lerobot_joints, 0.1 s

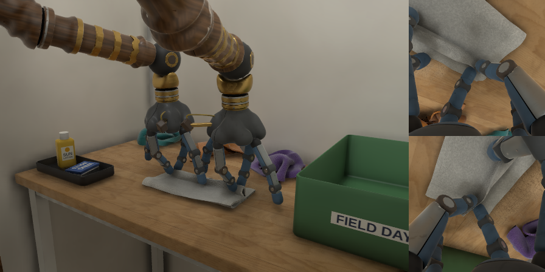R joints 5 -4 -16 81 -2 -72 28, 505 -154 36, 9 0 -100, 96 -28 8, 1, tips 0 -13 181, 116 0 177, -3 8 182, -115 0 177. L joints -59 4 36 73 -4 -72 8, 517 41 36, 8 0 -100, -96 28 -8, 2, tips 0 10 180, 115 0 177, 4 -11 180, -115 0 177. Torso joints 721. Base. Camera -181 -481 339, 83 50 -25, 52 -86 0
{"right_j1.pos": 4.6, "right_j2.pos": -3.6, "right_j3.pos": -15.6, "right_j4.pos": 80.8, "right_j5.pos": -2.2, "right_j6.pos": -72.3, "right_j7.pos": 27.6, "right_grip.pos": 1, "right_thumb_x.pos": 0.0, "right_thumb_y.pos": -12.7, "right_thumb_z.pos": 180.8, "right_index_x.pos": 115.7, "right_index_y.pos": -0.1, "right_index_z.pos": 177.1, "right_middle_x.pos": -3.2, "right_middle_y.pos": 8.2, "right_middle_z.pos": 181.9, "right_ring_x.pos": -115.5, "right_ring_y.pos": 0.1, "right_ring_z.pos": 177.3, "left_j1.pos": -59.2, "left_j2.pos": 3.8, "left_j3.pos": 36.5, "left_j4.pos": 73.4, "left_j5.pos": -4.0, "left_j6.pos": -72.1, "left_j7.pos": 7.7, "left_grip.pos": 1, "left_thumb_x.pos": 0.0, "left_thumb_y.pos": 10.4, "left_thumb_z.pos": 179.9, "left_index_x.pos": 115.2, "left_index_y.pos": 0.2, "left_index_z.pos": 177.4, "left_middle_x.pos": 3.8, "left_middle_y.pos": -11.1, "left_middle_z.pos": 180.1, "left_ring_x.pos": -115.5, "left_ring_y.pos": 0.1, "left_ring_z.pos": 176.7, "t1.pos": 721.2, "forward.pos": 0.0, "left.pos": 0.0, "turn_left.pos": 0.0}

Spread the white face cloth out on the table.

{"right_j1.pos": 4.4, "right_j2.pos": -2.3, "right_j3.pos": -15.8, "right_j4.pos": 78.6, "right_j5.pos": -1.4, "right_j6.pos": -74.0, "right_j7.pos": 27.8, "right_grip.pos": 0, "right_thumb_x.pos": 0.0, "right_thumb_y.pos": -1.0, "right_thumb_z.pos": 174.9, "right_index_x.pos": 116.2, "right_index_y.pos": -0.1, "right_index_z.pos": 176.3, "right_middle_x.pos": -0.1, "right_middle_y.pos": -6.6, "right_middle_z.pos": 173.8, "right_ring_x.pos": -115.1, "right_ring_y.pos": 0.1, "right_ring_z.pos": 177.4, "left_j1.pos": -58.1, "left_j2.pos": 5.3, "left_j3.pos": 37.0, "left_j4.pos": 71.0, "left_j5.pos": -4.1, "left_j6.pos": -73.3, "left_j7.pos": 6.2, "left_grip.pos": 0, "left_thumb_x.pos": 0.0, "left_thumb_y.pos": 1.3, "left_thumb_z.pos": 175.1, "left_index_x.pos": 115.6, "left_index_y.pos": 0.2, "left_index_z.pos": 177.1, "left_middle_x.pos": 0.0, "left_middle_y.pos": 2.7, "left_middle_z.pos": 172.6, "left_ring_x.pos": -115.3, "left_ring_y.pos": 0.1, "left_ring_z.pos": 176.8, "t1.pos": 721.2, "forward.pos": 0.0, "left.pos": 0.2, "turn_left.pos": 0.0}
